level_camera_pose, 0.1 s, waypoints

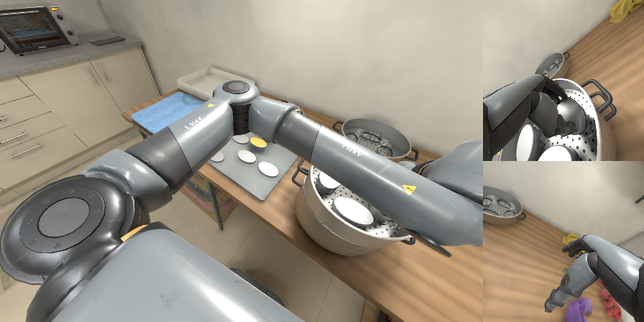R 557 191 9, 1 100 0, 82 -1 58, 96, tips 17 -13 122, 29 106 123, 6 107 125, -18 107 121. L 355 342 177, 1 100 0, -61 0 -80, 49, tips 17 -14 123, 27 -80 125, 6 -80 124, -13 -40 66. Base. Camera 501, 0 75 66, 100 0 0
R639548252501600500582499558096t500500500i500500500m500500500r500500500 L589586294501600500439500420049t500500500i500500500m500500500r500500500 B500500500

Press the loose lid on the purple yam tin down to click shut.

R640548253500600500582500558096 L588583294500600500439500421049t501500500i500501500r500501500
